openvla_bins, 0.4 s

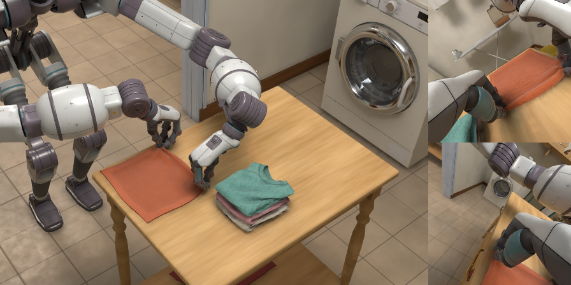R -158 -5 1878, -6 77 64, 78 -36 51, 0, tips 21 46 153, 30 63 155, 6 61 153. L -31 109 1755, -9 77 63, 78 -35 53, 0, tips 22 -47 154, 31 -65 156, 4 -58 152. Base. Camera 2073, 3 -75 -66

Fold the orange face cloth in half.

118 116 107 132 130 125 0 128 128 128 128 128 128 128 128 128 121 115 108 134 134 124 0 128 128 128 128 128 128 128 128 128 128 128 128
